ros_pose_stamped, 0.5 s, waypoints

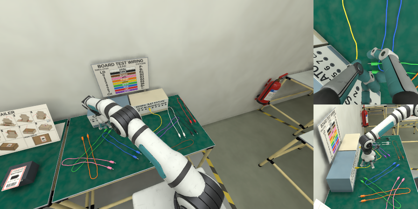R 679 287 982, -3 -32 -95, 22 92 -32, 39, tips 0 28 99, 17 -6 147, 16 22 109, -16 22 108, -17 -5 146. Base. Camera 22 163 1731, 69 -24 -68, -32 -95 0
pose: {position: {x: 0.6791, y: 0.2874, z: 0.9818}, orientation: {x: 0.114, y: 0.980, z: -0.161, w: 0.003}}
gripper: {position: 0.0394}
thumb: {thumb_x: 0.0000, thumb_y: 0.0284, thumb_z: 0.0995}
index: {index_x: 0.0174, index_y: -0.0061, index_z: 0.1469}
middle: {middle_x: 0.0162, middle_y: 0.0222, middle_z: 0.1087}
ring: {ring_x: -0.0161, ring_y: 0.0220, ring_z: 0.1082}
little: {little_x: -0.0175, little_y: -0.0053, little_z: 0.1461}
base: {forward: 0.0000, left: 0.0000, turn_left: 0.000}

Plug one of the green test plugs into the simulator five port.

pose: {position: {x: 0.6797, y: 0.3489, z: 0.9733}, orientation: {x: -0.327, y: 0.920, z: -0.204, w: 0.077}}
thumb: {thumb_x: 0.0000, thumb_y: 0.0285, thumb_z: 0.0998}
index: {index_x: 0.0173, index_y: -0.0061, index_z: 0.1469}
middle: {middle_x: 0.0157, middle_y: 0.0222, middle_z: 0.1090}
ring: {ring_x: -0.0156, ring_y: 0.0222, ring_z: 0.1078}
little: {little_x: -0.0171, little_y: -0.0055, little_z: 0.1462}
base: {forward: 0.0000, left: 0.0006, turn_left: 0.000}
